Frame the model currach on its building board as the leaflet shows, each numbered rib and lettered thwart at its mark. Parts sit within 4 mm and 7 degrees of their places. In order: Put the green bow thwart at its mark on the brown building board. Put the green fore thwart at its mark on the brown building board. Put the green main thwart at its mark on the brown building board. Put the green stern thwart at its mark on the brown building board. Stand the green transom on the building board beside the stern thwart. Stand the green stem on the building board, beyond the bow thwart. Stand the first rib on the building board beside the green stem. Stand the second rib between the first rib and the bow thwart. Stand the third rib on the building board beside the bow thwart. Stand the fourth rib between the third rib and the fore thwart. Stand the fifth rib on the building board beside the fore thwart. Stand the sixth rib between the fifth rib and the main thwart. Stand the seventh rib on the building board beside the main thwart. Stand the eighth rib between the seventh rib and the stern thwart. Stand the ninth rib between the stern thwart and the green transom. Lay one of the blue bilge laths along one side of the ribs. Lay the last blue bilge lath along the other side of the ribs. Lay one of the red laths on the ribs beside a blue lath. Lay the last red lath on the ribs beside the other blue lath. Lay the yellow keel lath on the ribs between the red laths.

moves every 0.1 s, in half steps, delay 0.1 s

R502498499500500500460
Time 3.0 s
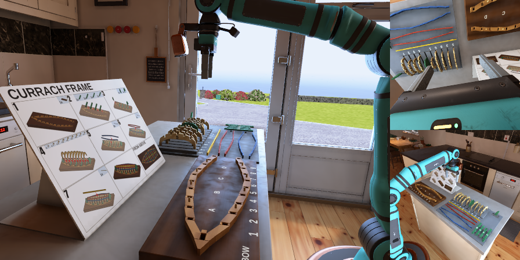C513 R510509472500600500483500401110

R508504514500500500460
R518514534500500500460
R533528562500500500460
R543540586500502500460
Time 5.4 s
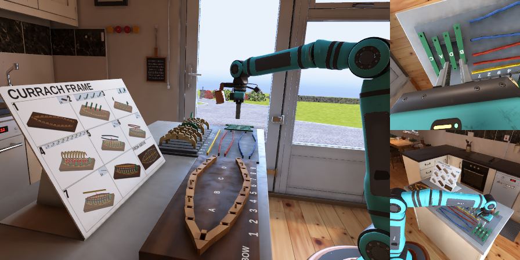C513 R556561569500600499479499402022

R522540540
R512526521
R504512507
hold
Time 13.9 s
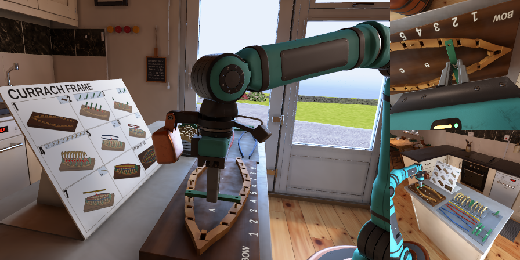C513 R511563368500600500479500402014

R504506502
R502508503
R501508502
R501508502
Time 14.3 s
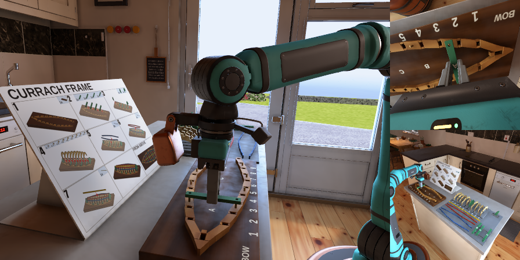C513 R511564368500600500478500402014

R503510501
R503510501
R503508501
hold
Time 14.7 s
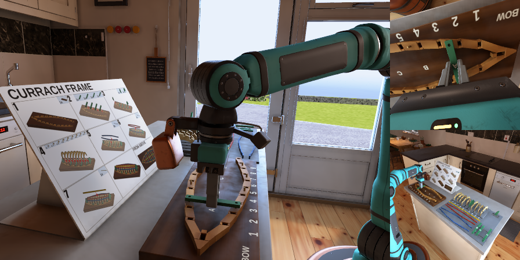C513 R511567368500600500478500402014

R503500501500500500500
hold
hold
R503496501500500500510
R503496501500500500507
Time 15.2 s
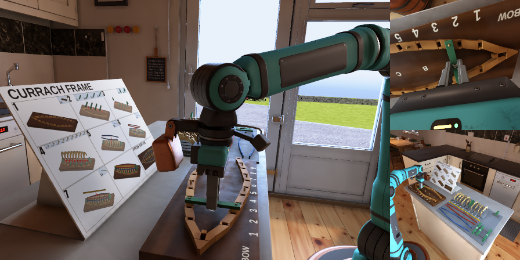C513 R511567368500600500479500402014

hold
R504496502
hold
hold
hold
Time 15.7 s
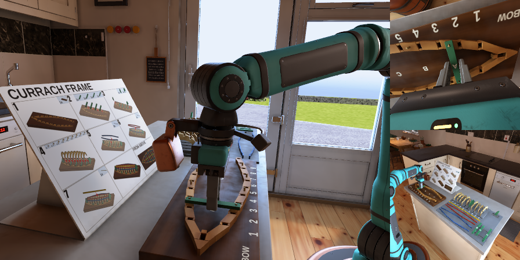C513 R511567368500600500479500402021

hold
R501472502
R502448508
R508432533
R517434562
